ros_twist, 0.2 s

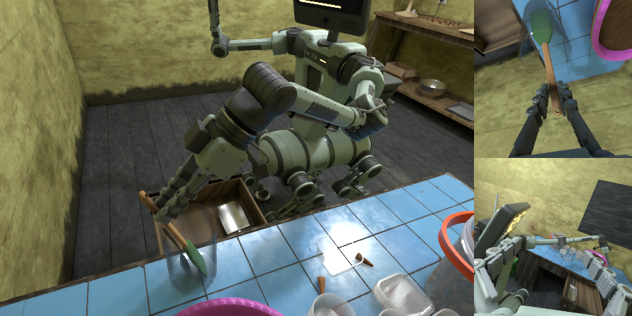R 371 -67 603, -32 94 -7, 94 33 5, 116. L 775 538 340, 62 -5 -78, 9 100 0, 18. Camera 790 845 673, -32 -72 -62, -93 36 5

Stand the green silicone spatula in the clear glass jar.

right_twist: {linear: {x: 0.000, y: 0.000, z: 0.000}, angular: {x: 0.00, y: 0.00, z: 0.00}}
right_gripper: {position: 0.116}
left_twist: {linear: {x: 0.000, y: 0.000, z: 0.000}, angular: {x: 0.00, y: 0.00, z: 0.00}}
left_gripper: {position: 0.044}
